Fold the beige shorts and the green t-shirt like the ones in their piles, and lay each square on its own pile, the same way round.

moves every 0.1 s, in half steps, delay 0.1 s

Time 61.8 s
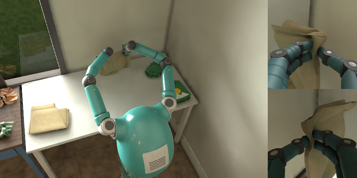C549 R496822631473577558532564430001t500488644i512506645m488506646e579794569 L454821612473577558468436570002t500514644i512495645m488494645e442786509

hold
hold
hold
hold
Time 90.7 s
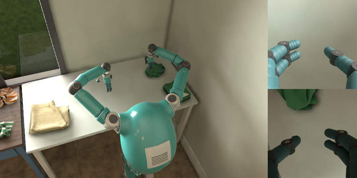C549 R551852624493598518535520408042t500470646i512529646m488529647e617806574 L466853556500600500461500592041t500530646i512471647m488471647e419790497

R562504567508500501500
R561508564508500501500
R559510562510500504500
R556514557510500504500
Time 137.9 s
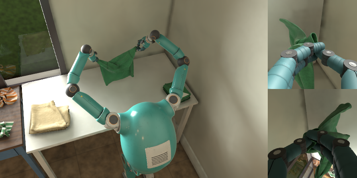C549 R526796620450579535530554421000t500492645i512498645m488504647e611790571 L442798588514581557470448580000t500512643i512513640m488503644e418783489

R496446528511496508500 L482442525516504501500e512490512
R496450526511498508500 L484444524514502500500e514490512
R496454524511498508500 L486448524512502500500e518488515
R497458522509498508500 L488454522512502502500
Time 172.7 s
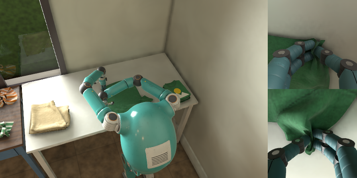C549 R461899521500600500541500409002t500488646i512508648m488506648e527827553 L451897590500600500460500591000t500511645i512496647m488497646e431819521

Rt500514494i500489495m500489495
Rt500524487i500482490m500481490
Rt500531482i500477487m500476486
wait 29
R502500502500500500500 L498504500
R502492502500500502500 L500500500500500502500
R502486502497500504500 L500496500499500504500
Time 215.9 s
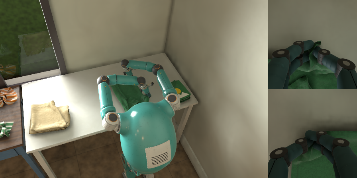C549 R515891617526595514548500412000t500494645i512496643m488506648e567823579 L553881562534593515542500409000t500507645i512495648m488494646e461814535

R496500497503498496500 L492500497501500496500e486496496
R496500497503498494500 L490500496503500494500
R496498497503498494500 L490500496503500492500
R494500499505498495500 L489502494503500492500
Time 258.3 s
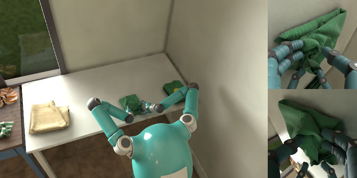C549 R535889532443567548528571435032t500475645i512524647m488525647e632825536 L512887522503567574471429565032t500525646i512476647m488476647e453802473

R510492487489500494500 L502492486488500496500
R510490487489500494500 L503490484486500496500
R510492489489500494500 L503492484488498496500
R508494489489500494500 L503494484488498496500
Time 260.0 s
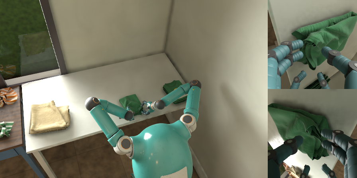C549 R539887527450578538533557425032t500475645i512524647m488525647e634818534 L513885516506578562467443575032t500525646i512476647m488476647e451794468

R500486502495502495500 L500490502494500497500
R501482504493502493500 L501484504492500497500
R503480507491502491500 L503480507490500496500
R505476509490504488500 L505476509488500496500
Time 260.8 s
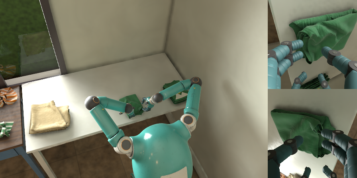C549 R541878531465589529537542417032t500475645i512524647m488525647e631806533 L515877519512586550464457583032t500525646i512476647m488476647e455782463

R504478525487506480500 L513478530481500491500
R504482527489506480500e474480500 L513482532483500491500
R502484527491504482500e480484501 L513484532485500492500
R502490523492502487500e478490500 L512490528487500494500
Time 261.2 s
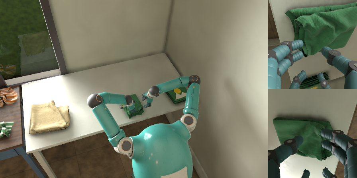C549 R542874535478595523539531413032t500475645i512524647m488525647e628802533 L517873525517590540461469587032t500525646i512476647m488476647e458780464

R503496519492502489500 L510496524490500496500
R501494516493502491500 L509494520492500497500
R500498510495502493500 L506498513494500497500
L505498509
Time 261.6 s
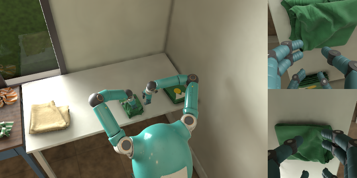C549 R543873540487597518540522411032t500475645i512524647m488525647e624801533 L520871530521592532461478589032t500525646i512476647m488476647e459782467

R500500502 L502500502498500498500
hold
L498500500500500500500
hold
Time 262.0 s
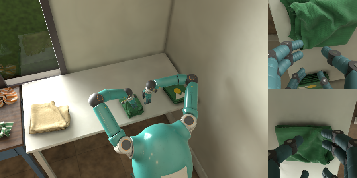C549 R543873541488598517539520410032t500475645i512524647m488525647e623801533 L520871531522593531460480590032t500525646i512476647m488476647e458784468

hold
hold
L500500502
hold
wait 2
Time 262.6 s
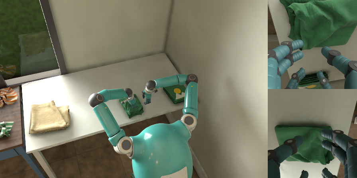C549 R543873541488598517539521410032t500475645i512524647m488525647e623801533 L520871531522593531460480590032t500525646i512476647m488476647e458784468

B504502500
B514507500
B527514500
R495502505500500498500 B539520500
B547525500
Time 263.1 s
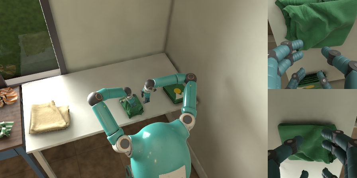C549 R539872544488598518539521410032t500475645i512524647m488525647e619801537 L516870535522593531460479589032t500525646i512476647m488476647e454784472

R495502503 B550526500
B548525500
B541521500
B529515500
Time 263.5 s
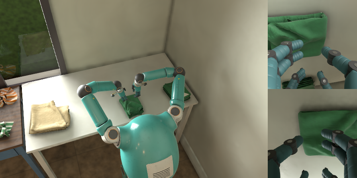C549 R520873560489598518540521411032t500475645i512524647m488525647e601801553 L498871551522593531460480590032t500525646i512476647m488476647e436784487

B514508500
hold
hold
hold
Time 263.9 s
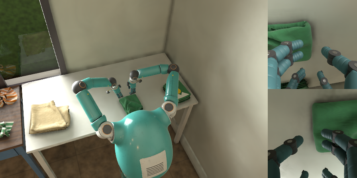C549 R513873566489598518540521410032t500475645i512524647m488525647e594801558 L491871556522593531460480590032t500525646i512476647m488476647e429784493

L498502502
hold
hold
hold
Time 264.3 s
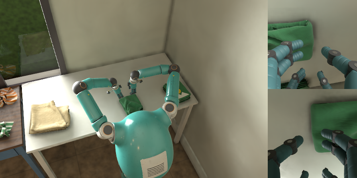C549 R513873566489598518539521410032t500475645i512524647m488525647e594801558 L491871556522593531460480590032t500525646i512476647m488476647e429784492

R500502502498500498500 L502502500496500497500
R499504504495500495500 L504504503495500495500
R499506504491500492500 L505506505493500495500
R499506504491500491500 L505506505491500494500
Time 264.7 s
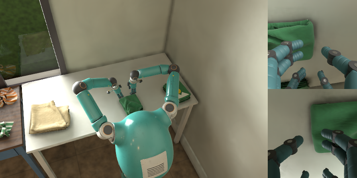C549 R513873566490598516540519410032t500475645i512524647m488525647e593801558 L491871556524593529460482590032t500525646i512476647m488476647e428785493

R501506506490500488500 L507508507487500492500
R501508506488500486500 L507512507485500490500
R499512508484500483500 L507512509482500487500
R498514510483500481500 L507514509480500485500
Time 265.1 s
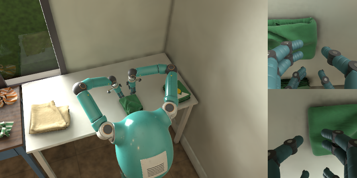C549 R514874567499600508541508409032t500475645i512524647m488525647e588802559 L493873557529593521459493591032t500525646i512476647m488476647e428790496

R498516510481500479500 L507516509478500484500
R498516510481500479500 L503518509478500484500
R498516510479500480500 L500518510476500486500
R496518510477500482500 L498518510474500488500
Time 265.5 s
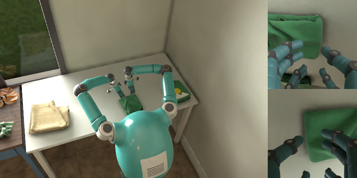C549 R514878569514599495541489409032t500475645i512524647m488525647e579806561 L494876559540592506460512591032t500525646i512476647m488476647e427800500

R497518508476500484500 L499518508475500490500
R497516508478498486500 L497516506477500490500
R497516506480498489500 L497516506479500491500
R495514505483498489500 L497514506483500493500
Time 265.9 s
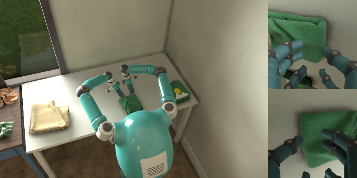C549 R513881570526594478538469413032t500475645i512524647m488525647e569812561 L494880560548587489462532587032t500525646i512476647m488476647e429810505

R497512504485500492500 L497512504485500494500
R497510504489500492500 L498508502489500494500
R498508502491500494500 L500506502490500496500
R498506500493500495500 L500506502492500497500
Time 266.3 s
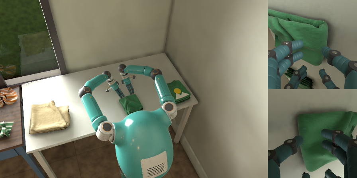C549 R513884571533589467536457418032t500475645i512524647m488525647e561817560 L494882561552583479464544582032t500525646i512476647m488476647e432816508

hold
hold
hold
hold
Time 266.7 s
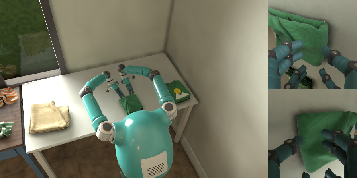C549 R513885571535587465535453419032t500475645i512524647m488525647e559819560 L494883561553581476465547581032t500525646i512476647m488476647e433818509

hold
hold
R502500500
L500500498
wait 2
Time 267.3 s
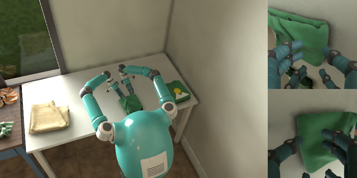C549 R513885571535587465535453419032t500475645i512524647m488525647e559819560 L494883561553581476465547581032t500525646i512476647m488476647e433817509

R500506500 L500506502
R500512502 L502512502
R502518502 L504520501
R502524502 L504524501
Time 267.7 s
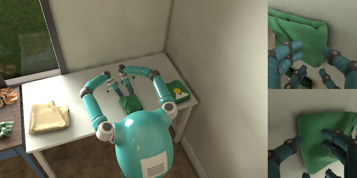C549 R513886571535587465535453419032t500475645i512524647m488525647e559820560 L494885561553581476465547581032t500525646i512476647m488476647e433818509

R502530500 L502528500
R500532500 L502532500
R500530498 L502530498
R503526496 L503526496
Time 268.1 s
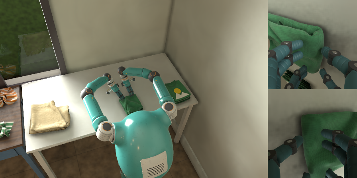C549 R513893571535587465535453419032t500475645i512524647m488525647e559823560 L494891561553581476465547581032t500525646i512476647m488476647e434822510

R503520496 L503518496
R501514496 L501514496
R500506498 L500508498
hold
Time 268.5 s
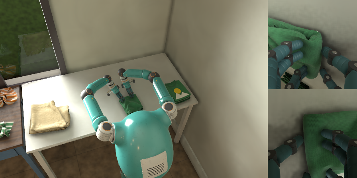C549 R514896570535587465535453419032t500475645i512524647m488525647e559825560 L495894561553581476465547581031t500524645i512476647m488476647e434824510

Lt500501500
hold
Rt500504500i500496500m500496500 Lt500496500i500504500m500504500
R500502498t500505500i500495500m500495500 L500502498i500505500m500505500
R501502496t500505500i500495500m500495500 L501504496t500496500i500505500m500505500
R503502496t500505500i500495500m500495500 L501504496t500496500i500505500m500505500
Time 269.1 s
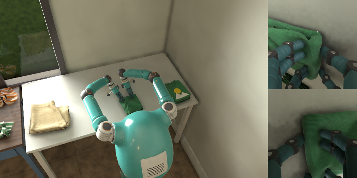C549 R514897570535587465535453419025t500479645i512520647m488521647e559825560 L495895560553581476465547581025t500521645i512479647m488479647e434824510

R503502496t500505500i500495500m500495500 L503502494t500496500i500505500m500505500
R501504496t500505500i500495500m500495500 L503504494t500496500i500505500m500505500
R501504496t500505500i500495500m500494500 L503504496t500496500i500506500m500505500
R503504494t500505500i500495500m500494500 L501504496t500495500i500506500m500506500
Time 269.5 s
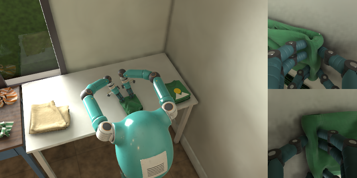C549 R514897569535587465535453419014t500484645i512515647m488516647e560825560 L495895559553581476465547581016t500517645i512483647m488484647e434824509

R503504494t500505500i500494500m500494500 L501504496i500506499m500506499
Rt500505500i500494500m500493499 L503504494t500495500i500507499m500506499
R503504496t500505500i500494499m500493499 L503504494t500495500i500507499m500507499
Rt500506500i500493499m500492499 Lt500499500
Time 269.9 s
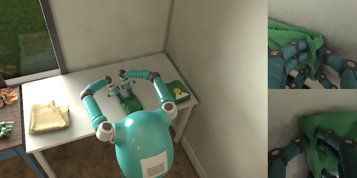C549 R515898568535587465535453419006t500489646i512511648m488512648e560825561 L496896559553581477464547581009t500514646i512487647m488488647e433824509

Rt500501500i500492499m500492499 Li500502499m500507499
Rt500500499m500497498 Lt500500499m500507499
Ri500491498 Lm500507499
Rt500509496i500492496m500491496 Lm500508499
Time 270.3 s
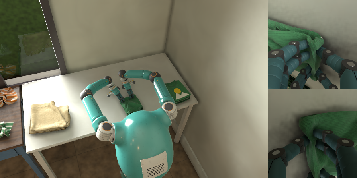C549 R515898568534587465535453419005t500488646i512508649m488511648e561825561 L496896558553581476465547581008t500514646i512487647m488490648e433824509

Rt500520491i500485492m500483493 Lm500504498
Rt500529485i500478488m500475489 Lt500488495i500510496m500511494
Rt500530482i500475486m500474487 Lt500478489i500518492m500519490
Rt500529483 Lt500471484i500523489m500524487
Lt500473485
hold
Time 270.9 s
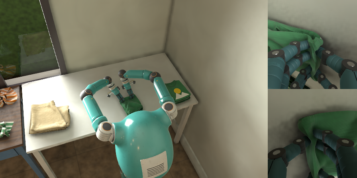C549 R515898568534587465535453419001t500490645i512508648m488510647e561825561 L496896558553581476465547581004t500512645i512490646m488493647e433824509

hold
R502496500502500500500 L500496498502500502500
R503486496504500501500 L501488496
R503480494504500503500 L501482496504500503500
R503480494504500503500 L501478496506500501500t500476487i500519491m500521489
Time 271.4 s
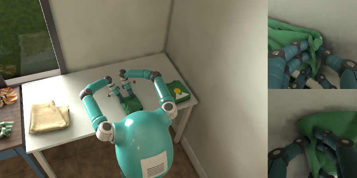C549 R515895567534588466536455418001t500491645i512507648m488509647e563823561 L496894558552582477464545581003t500512645i512491646m488493647e432822508

R503476494506500503500 L503474494506500501500t500482491i500514494m500517492
R503474494506500503500e516470501 L503472494506500503500t500487495i500509497m500512495
R503470494506500503500 L503470494508500503500t500488495e495464493
R505468493508500501500 L503468492508500503500
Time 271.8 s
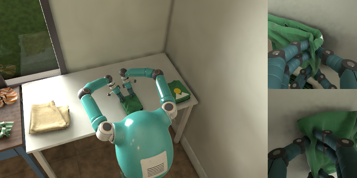C549 R516891566532590469537458417001t500491645i512507648m488509647e565819561 L497889557551584481463541583004t500513645i512490646m488492647e430818507

R504462490510500504500 L504462490510500504500i500509496
R504460488511500506500 L504460490511500506500
R506456487515500506500 L504456488515500506500
R508454485519500507500 L506454487517500507500
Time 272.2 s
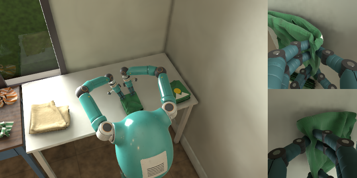C549 R516882564529593477538467414000t500491645i512507648m488509647e570812561 L497881555548587488462533586004t500513645i512491646m488492647e428809504

R506450485521500507500 L506450485519500507500t500487494
R506448485521500509500i500476487 L506448487521500509500
R506446487521500509500 L506446489523500510500
R506446491523500510500 L506446491523500510500
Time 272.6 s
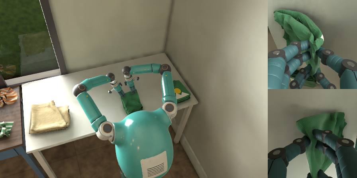C549 R518872561523597492540483410000t500490645i512507647m488509647e577803560 L498870552542591501460517590004t500513645i512491646m488493647e426798499

R503446492523500510500 L501448494523500510500
R501448496525500510500 L501448496524500512500
R500450498525502510500 L500450498524500512500
R502452498525500510500 L502452500525502510500e511448469
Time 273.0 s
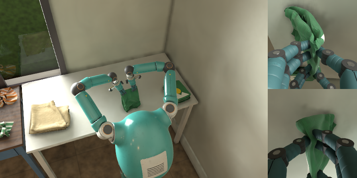C549 R518860560515598509541503409000t500490645i512507647m488509647e583795557 L499859551535592518459497591004t500513645i512491646m488493647e426786492

R502454500525500510500 L500454502525500510500e511452469
R500456500523500510500 L500454502525500510500e509458469
R500456500523500510500 L498458502523500510500
R500456502521500509500e515470482 L498458502521500509500e502476476
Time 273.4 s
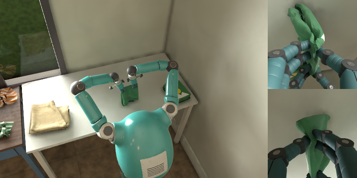C549 R518850561507596527539522411000t500490645i512507647m488508647e588788554 L499849552528590535461478589004t500513645i512491646m488493647e428776485

R499458504521500509500 L499458504519500509500e497488483
R497460504519500507500 L499458506519500509500e492496489
R497462506517500507500 L497462508517500509500e489502492
R496462510517500507500 L494464509517500507500e489506494
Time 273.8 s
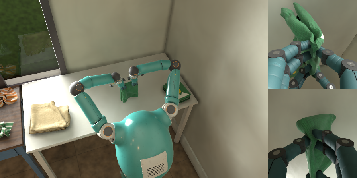C549 R517841562501591541538537415000t500490646i512507647m488508647e591783550 L498839553522585547463463585004t500513645i512491646m488493647e428773481

R496468510515502506500 L494468509515500506500e488510498
R496470510513500506500 L496470510513500506500
R496474510512500504500 L496474510512500504500
R497476508510500504500 L496476510510500504500
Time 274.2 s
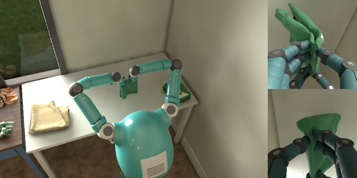C549 R516833564497586551535549420000t500490646i512506647m488508647e592779548 L497832556518580557465451580004t500513645i512491646m488493647e426773480

R497478508510500504500 L497478508510500504500
R497480508508500503500 L497480508510500504500e498500498
R497482508508500503500 L497482508508500503500e495508503
R499484506508500503500 L497486508506500503500e495508503
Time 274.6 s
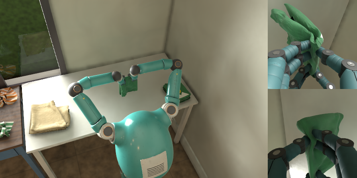C549 R516829566495583555534554423000t500490646i512506647m488508647e593778547 L496828557516577561466446577003t500513645i512491646m488493647e426773479

Le498504502
R500498500 L498498500
hold
L500500500
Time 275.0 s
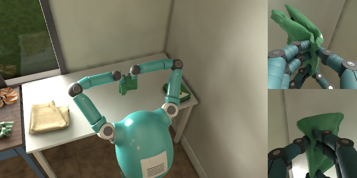C549 R516827566494582558534556424000t500490646i512506647m488508647e593778547 L496826558515576563467444576003t500513645i512491646m488493647e425774480

hold
hold
hold
hold
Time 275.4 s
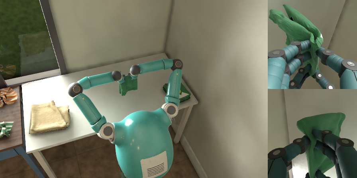C549 R516827566494582558534556424000t500490646i512506647m488508647e593778547 L496826558515576563467444576003t500513645i512491646m488493647e425774480

hold
hold
hold
hold
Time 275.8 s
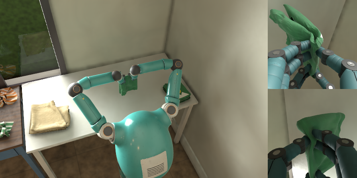C549 R515827566494582557534556424000t500490646i512506647m488508647e593778547 L496826558515576563467444576003t500513645i512491646m488493647e425774480

hold
B500500498
B499500491
B499500479
B499500465
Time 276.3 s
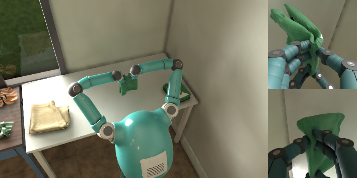C549 R517828567494582558533556424000t500490646i512506647m488508647e594778546 L497826558516576563467444576003t500513645i512491646m488493647e426774481

B498500452
B498500441
B498499433
B497499428
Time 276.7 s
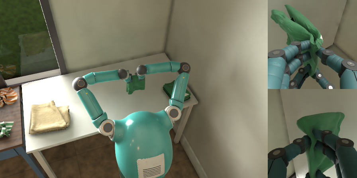C549 R534828567502582558522556420000t500490646i512506647m488508647e608778537 L513826561524576560478444580003t500513645i512491646m488493647e432774494

B497500427
B497500426
B498500428
B498500434
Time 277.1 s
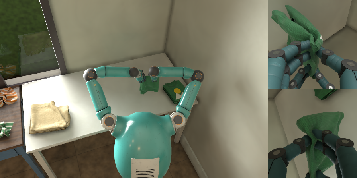C549 R562827563515582556504556417000t500491645i512506647m488508647e628778517 L541826562537576553496444583003t500513645i512491646m488493647e447774515

B498500441
B498500450
B499500463
B499500476
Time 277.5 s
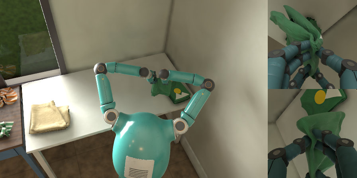C549 R586827554525582552488556418000t500491645i512506647m488508647e641778496 L565826558546576545512444582003t500513645i512491646m488493647e464774530

R500500502 B499500489
hold
hold
hold
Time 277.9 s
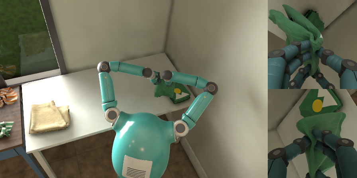C549 R589827553527582551486556418000t500491645i512506647m488508647e642778493 L568826556548576544515444582003t500513645i512491646m488493647e466774531

hold
hold
hold
hold
